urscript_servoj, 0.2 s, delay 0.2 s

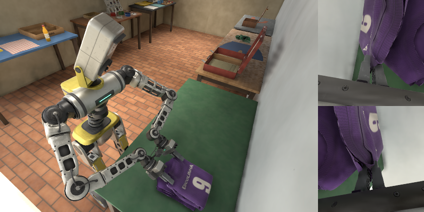R joints 57 26 -88 100 -3 -69 -4, 548 -40 924, 87 10 -48, 48 6 88, 7. L joints 60 30 -93 106 -2 -82 7, 530 101 924, 87 10 -49, -49 -5 -87, 6. Torso joints 466. Base. Camera 663 -396 1752, -38 64 -67, 83 56 5
servoj([0.9873, 0.4490, -1.5310, 1.7537, -0.0581, -1.1993, -0.0783]) # right
rq_move(240) # right
servoj([1.0489, 0.5272, -1.6311, 1.8525, -0.0305, -1.4261, 0.1146]) # left
rq_move(241) # left
set_torso([0.466])
set_base([0.000, 0.000, 0.0000])

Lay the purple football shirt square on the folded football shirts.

servoj([0.8911, 0.4618, -1.6137, 1.7471, -0.3410, -1.1970, 0.0858]) # right
rq_move(253) # right
servoj([0.9529, 0.5030, -1.7189, 1.8304, -0.2770, -1.4739, 0.2378]) # left
rq_move(255) # left
set_base([0.000, 0.000, 0.0001])
